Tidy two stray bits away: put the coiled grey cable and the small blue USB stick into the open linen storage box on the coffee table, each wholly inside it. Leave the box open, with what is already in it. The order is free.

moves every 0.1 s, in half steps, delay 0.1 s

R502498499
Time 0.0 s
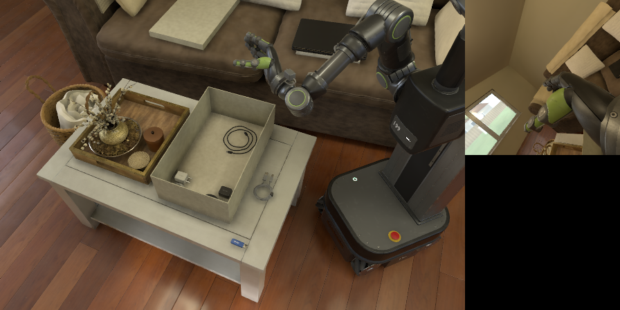C553 R504663456405486530531491595083t516498613i525600610m507602614r489602610l471598591e596643456

R502502499
R502514499e500516500
R502530499e500532500
R502546499e500546500
R502556499e496550498
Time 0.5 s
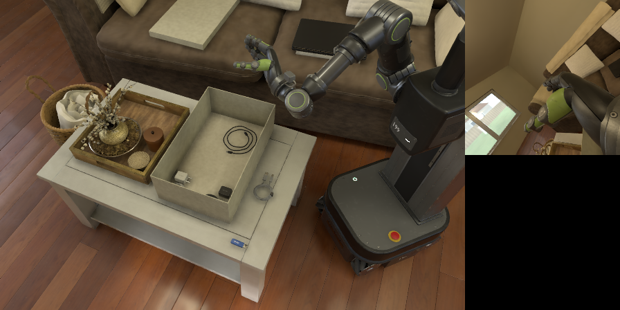C553 R505665456405487530531491595083t516498613i525600610m507602614r489602610l471598591e596646456

R502558499e496550498
R502552499e497548499
R502546499e500548500
R502544499e500548500
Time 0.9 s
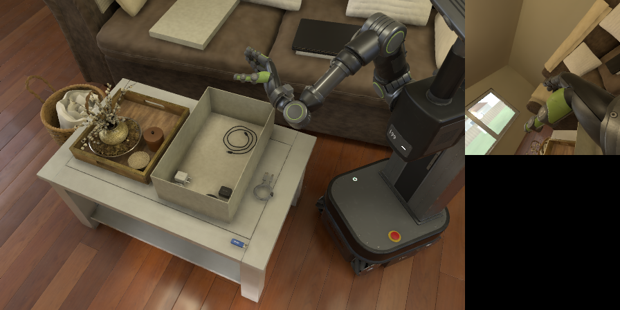C553 R504677456405487530531491595083t516498613i525600610m507602614r489602610l471598591e596657456

R502544499e500548500
R502544499e500548500
R502546499e500548500
R502544499e500548500
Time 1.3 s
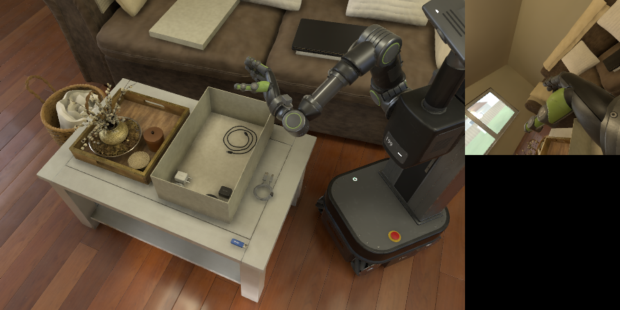C553 R505686456405487530531491595083t516498613i525600610m507602614r489602610l471598591e596666456

R502538499e503546501
R502526499e506538501
Re504522502
hold
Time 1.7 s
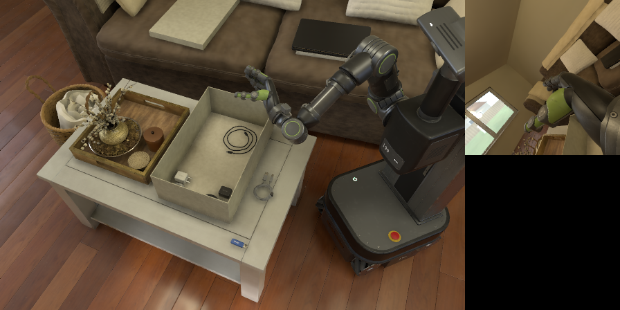C553 R504692456405487530531491595083t516498613i525600610m507602614r489602610l471598591e596673456

hold
hold
hold
hold
Ri498500500m499491500r500497501
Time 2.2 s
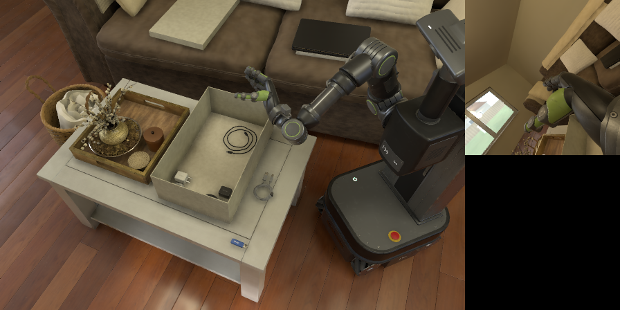C553 R505693456405487530531491595083t516498613i525600610m507602614r489602610l471598591e596673456

Ri495500500m499472494r499476503l500490504
Ri494500499m499452474r499451489l502465503
Ri494500499m500460463r499448464l503449486
Rm501477466r500468454l503458466
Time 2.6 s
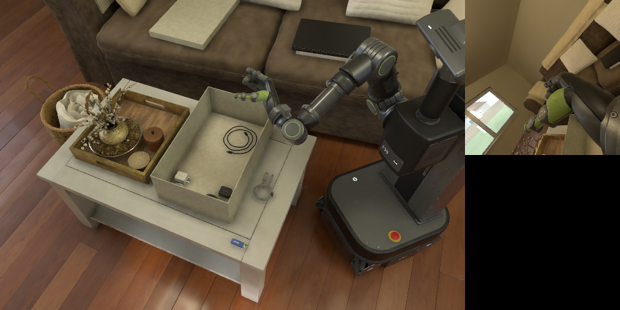C553 R505693456405487530531491595067t516498613i520600609m506563601r488565608l472575596e596673456

Rm500493482l501480465
Rm501497493r501502484
Rm500499495r500501494l501500494
Rt500502500i500497501r500501497l500500498
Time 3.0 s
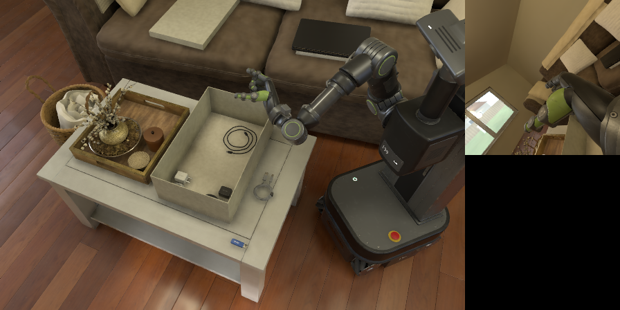C553 R505693456405487530531491595060t516498613i517600609m506549573r488546565l474544559e596673456

R505508497499498498500t500504500
R511520491497496492500t500504500i500497501
R519546482494492484500l500500499
R528570474492488477500
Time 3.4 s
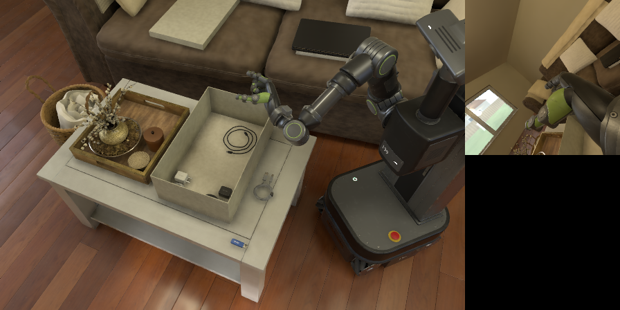C553 R506696454404491527528491596055t516502613i517597610m506550571r488546564l474544558e597673457

R537592468489484469500
R539600464490482463500
R540608463491480461500
R539610462493480461500
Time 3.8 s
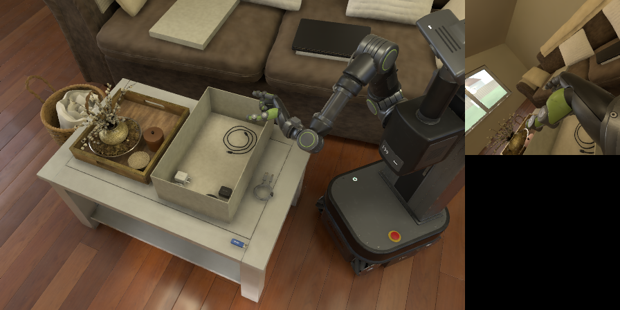C553 R512713449402510518517492598054t516502613i517597610m506550571r488546564l474544558e598672459

R538610463493480461500
R538610463495480460500
R538608463495480460500
R538608463498480461500
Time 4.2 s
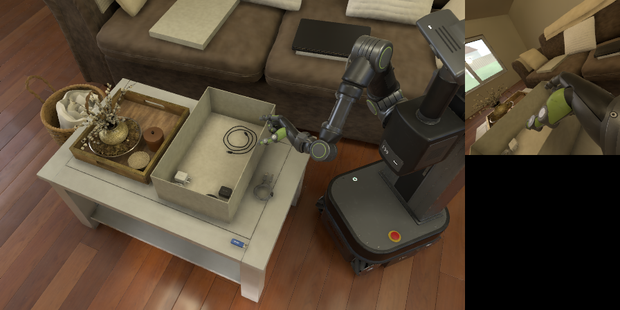C553 R520737441408538503501493600054t516502613i517597610m506550571r488546564l474544558e594674461

R535608462499480460500
R533610463501480461500
R533610463501478461500
R535612462503478462500
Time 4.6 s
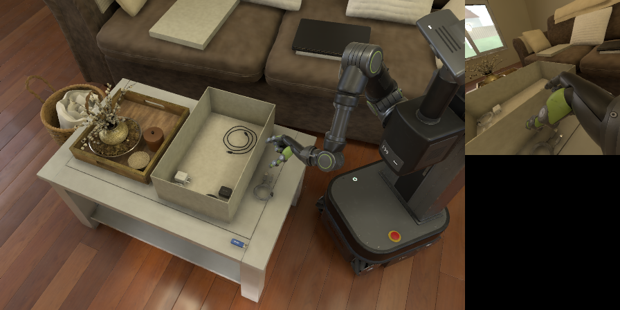C553 R527758434420560492486495599054t516502613i517597610m506550571r488546564l474544558e587678458

R533606466501476466500e468530478
R528594469498478472500
R521574477497482478500
R517554482499486484500
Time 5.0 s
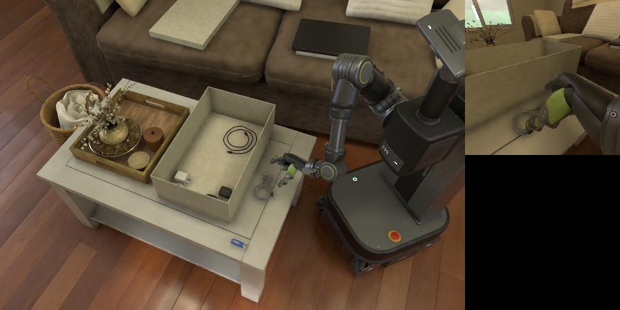C553 R532777428435574482472499596054t516502613i517597610m506550571r488546564l474544558e581684454

R509530489501492490500
R505512497
R502502499
hold
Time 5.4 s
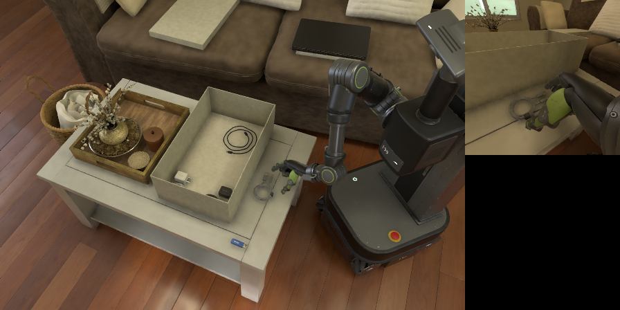C553 R534781426439577480469500595054t516502613i517597610m506550571r488546564l474544558e580686453

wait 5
R491502497499500498500t500499500i500501500
R478508493499500496500t500495500i500503499
R461520488502500492500i500503499
R451528484502500489500t500497500
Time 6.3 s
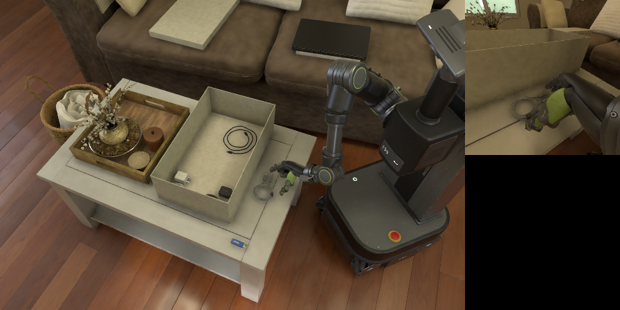C553 R530783425441578480469501595059t516499613i517599609m506550571r488546564l474544558e578688453

R450536486503500486500
R456536488502500484500
R467534491501500487500
R478528493501500490500
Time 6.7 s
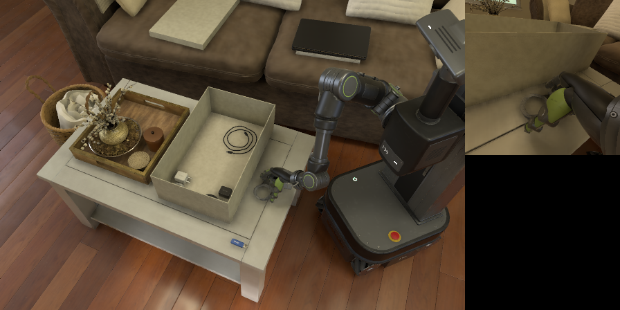C553 R522790423448584482469502595061t516498613i517600609m506550571r488546564l474544558e573694452

R488522496
R494514499
R499506498
R500502500
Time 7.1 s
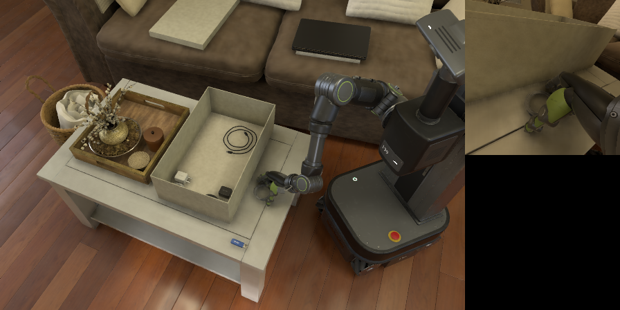C553 R520793422450585482469502595061t516498613i517600609m506550571r488546564l474544558e571697451

hold
hold
R502498499
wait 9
Rt500505500i499491499
Ri500488496
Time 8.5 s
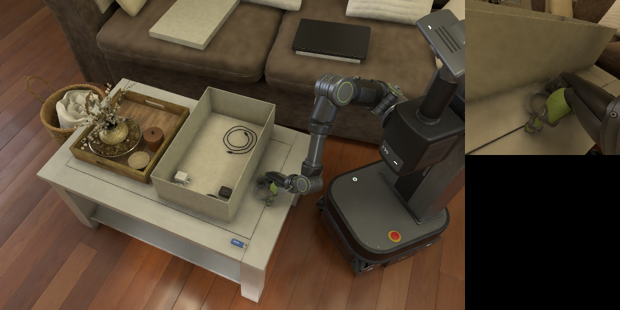C553 R520793422450585482469502595060t516498613i517600609m506550571r488546564l474544558e571697451

Ri500490495
Rt500504500i501495495
Rt500501500i500499499
Rt500506501i500497502m500500499r500500499
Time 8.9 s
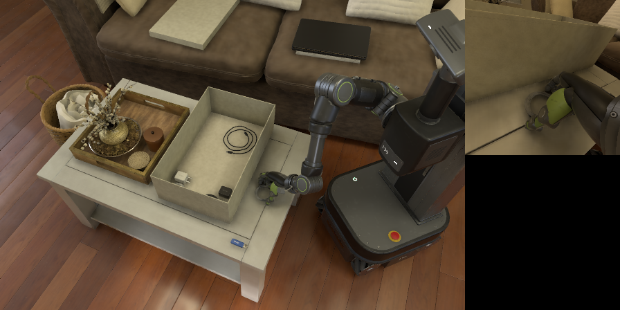C553 R520793422450585482469502595051t516502613i517588604m506550571r488546564l474544558e571697451

Rt500510501i500494503m500500497r500500497l501500498
Rt500513501i500492502
R500494500500498500500m500500497l501500498
R503484501i501492500m500500497r500500498l501500498
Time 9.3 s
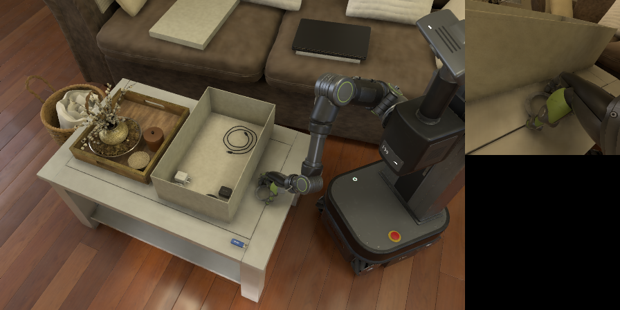C553 R520793422450585482469503595048t516504614i517587607m506550568r488546561l475544556e572697452

R504468499500498500500t500510500r500500498
R506450498500496500500m500500497r500500498l500500498
R506440498499494503500r500500498l500500498
R506440498499494503500
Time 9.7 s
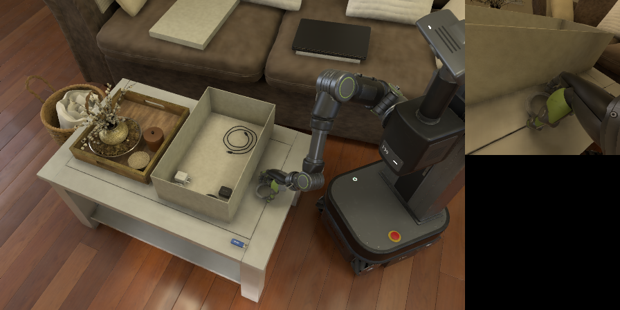C553 R521787422451585480467503594048t516504614i517587607m506550565r488546559l475544554e574692455

R506456498499496503500t501510501m500500498r500500498l500500498
R503476498500498500500
hold
Rm500501498r500501498l500501499
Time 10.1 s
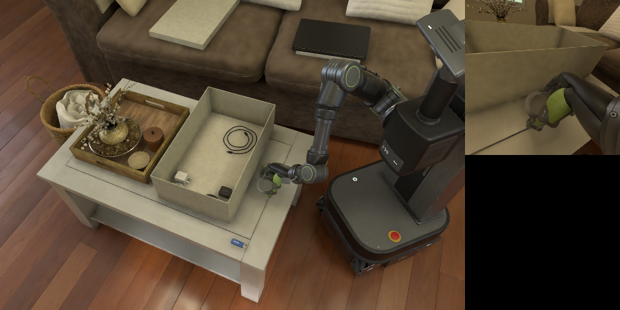C553 R521780422450584479465503594048t516504614i517587607m506550563r488546557l475544552e576689457

hold
R502494499
R502478499501496502500
R504456499499492503500
R506424498498486504500
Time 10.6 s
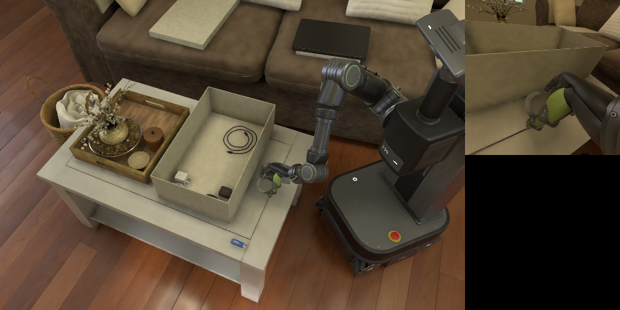C553 R522778422450584478463502593049t516504614i517587607m506551561r488547556l475545551e577687459

R508398497497482507500
R502380499497476509500
R491378504495472511500
R471384510492466510500
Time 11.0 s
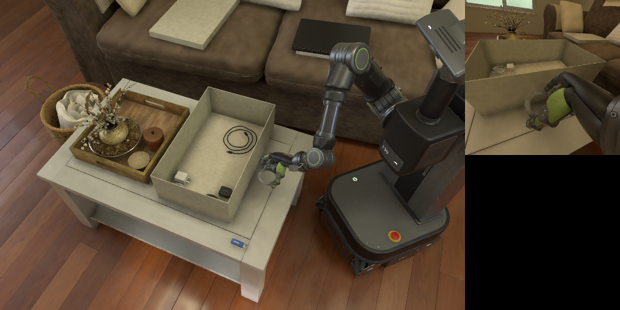C553 R522762421450582472454502589049t516504614i517587607m506551561r488547556l475545551e583680468

R450398519492462510500
R427428527494460509500e504526603
R410460534496458508500
R396498538498458504500
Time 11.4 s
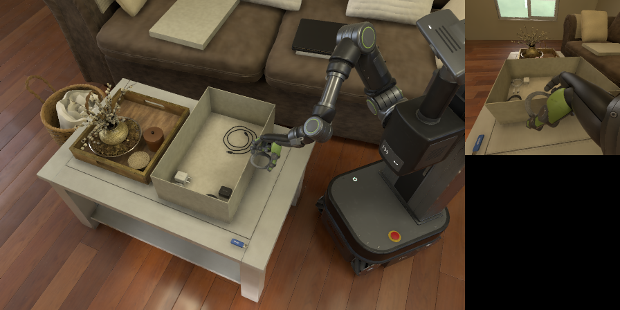C553 R512742425455577455432503573049t516504614i517587607m506551561r488547556l475545551e588681490

R392526541498456501500
R395552541502458499500t502510501r500501499l500501500
R400568538504458499500
R411580533506458498500
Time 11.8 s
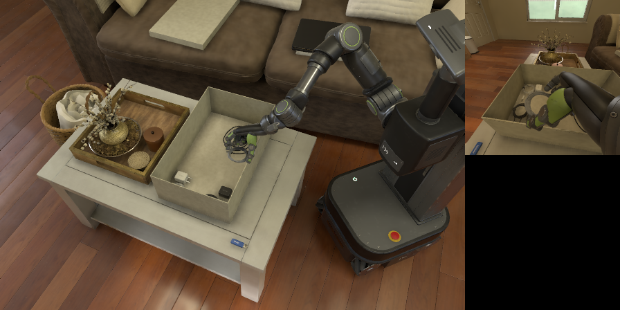C553 R493747432469577444414503551049t517504614i517587607m506551561r488548555l475545551e581691497

R422588528508456497500
R433592523508458497500
R440592518509458499500
R452592515509460499500
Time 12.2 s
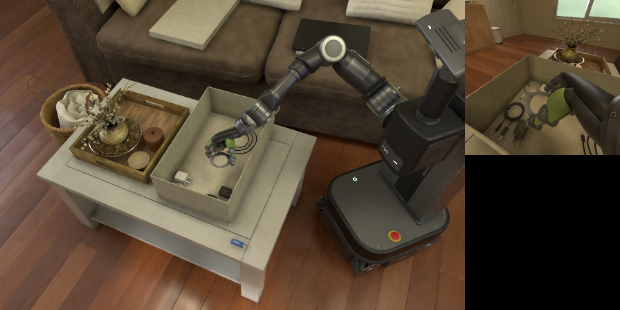C553 R479764436487580442403503526049t517504614i517587607m506551561r488548555l474546551e571705497

R463592513509462499500
R475586509507466500500
R483578504506470501500
R491568501506476501500
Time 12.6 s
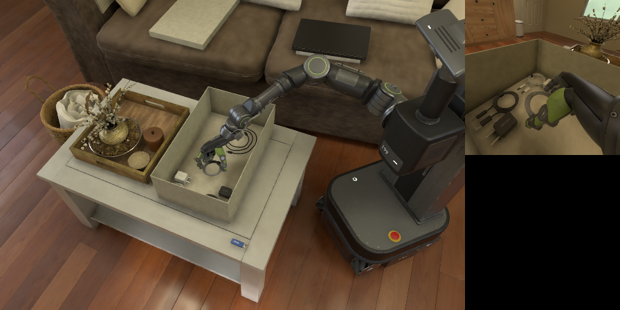C553 R472780439501584445400503502049t517504614i517587607m506551561r488548555l474546551e565723495

R494558499503482501500
R497542499503488501500
R499530498t500508500i500494500
R501516497t500503500i500498500
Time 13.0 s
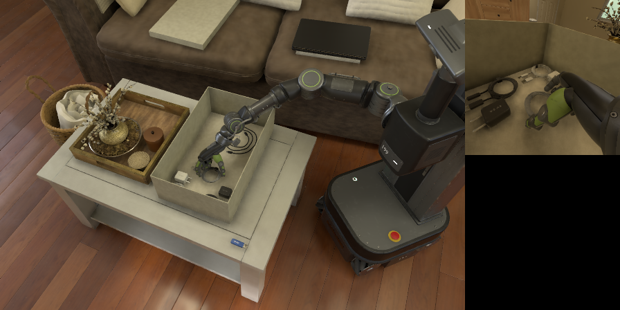C553 R471790439507585447400503492049t517504614i517587607m506551561r488548555l474546551e564730492

Rt500499500i500500501
Rt500499500i500501502
R500498500t500498501i500501504
hold
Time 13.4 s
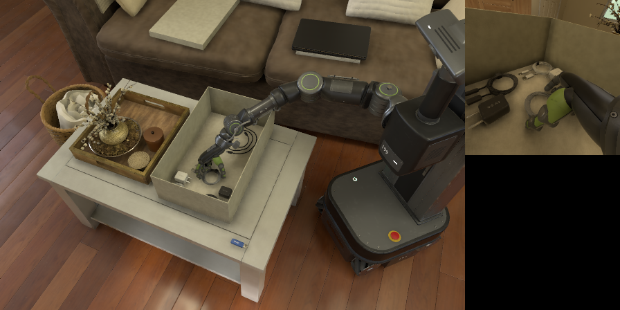C553 R471792439507585448400503491051t517502614i517589607m506551561r488548555l474546551e564732491

R502498499500498500500i500501502
R502498499
hold
hold
